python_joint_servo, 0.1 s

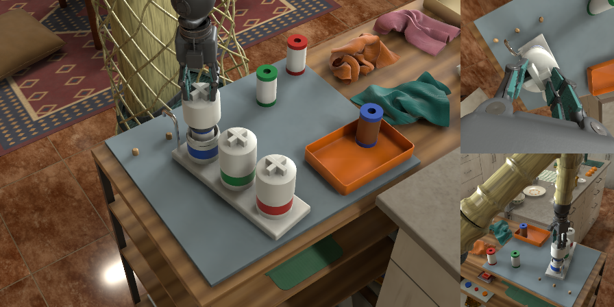R joints 147 39 -15 114 -48 -30 -115, 573 -547 1041, 0 1 -100, 84 54 0, 44. Torso joints 817. Camera 1242 -1319 1940, -41 53 -74, 81 59 -2
arm.servo_j([2.567, 0.683, -0.266, 1.989, -0.837, -0.517, -2.004])
arm.gripper.move(0.044)
torso.move(0.817)

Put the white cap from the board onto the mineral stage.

arm.servo_j([2.561, 0.684, -0.265, 1.989, -0.839, -0.511, -2.002])
arm.gripper.move(0.033)
